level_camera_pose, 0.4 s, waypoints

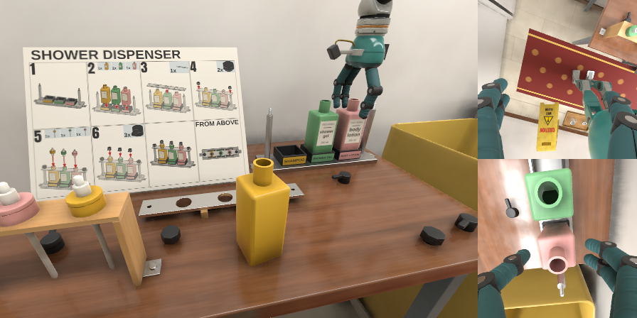R 269 125 521, -1 100 1, -13 -1 99, 73, tips 0 -46 145, 12 45 146, -12 44 146. L -445 -87 -54, 0 100 0, 89 0 45, 126, tips 0 75 145, 12 -74 147, -12 -74 147. Base. Head -27 27. Camera 265, 0 45 89, 100 0 0
R567531380499600501487499599073t500500500i500500500m500500500 L389478236500600500589500545126t500500500i500500500m500500500 B500500500 E500500

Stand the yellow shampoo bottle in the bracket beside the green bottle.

R561516373500600500484500599076t500499500i500502500m500501500
